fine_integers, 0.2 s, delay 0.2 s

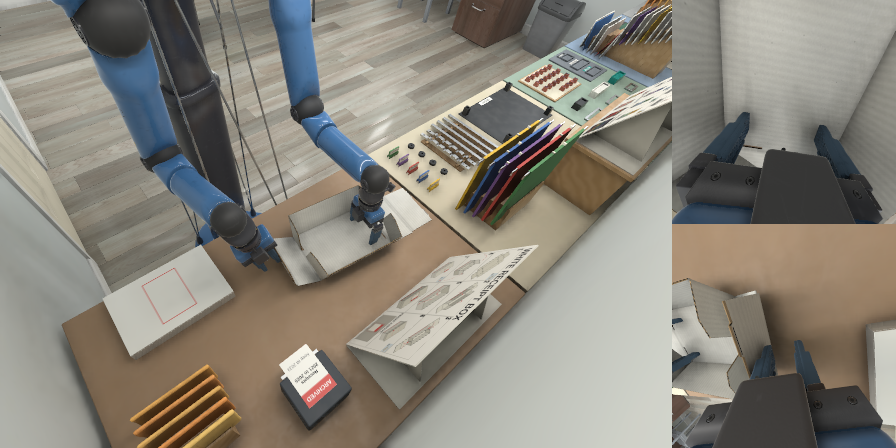R 358 -199 82, 17 26 -95, -32 -90 -30, 30. L 473 97 15, 0 0 -100, -94 35 0, 94. Base. Camera 735 -501 914, -30 50 -81, 80 60 7
35830,-19904,8240,-28036,5059,-1807,2999,47333,9712,1475,-17877,25794,23,9358,0,0,0

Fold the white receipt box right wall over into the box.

35682,-20834,7573,-28080,5088,-1528,3000,47184,9775,67,-17899,25806,41,9400,-5,-4,1
